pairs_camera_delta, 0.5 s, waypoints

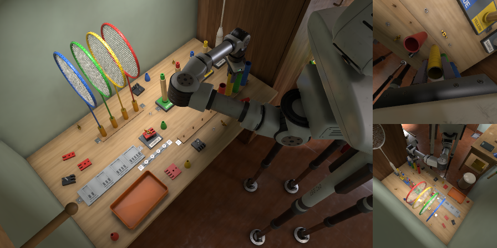R 205 -215 1221, 0 52 85, -28 -82 50, 32. Base. Camera 1092, 0 -52 -85

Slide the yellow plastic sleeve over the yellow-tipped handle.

position x=-2 y=-25 z=-38 rotation rx=-0.1 ry=+0.0 rz=+0.0 grip=-8 | base forward=+0 left=+0 turn_left=+0.0
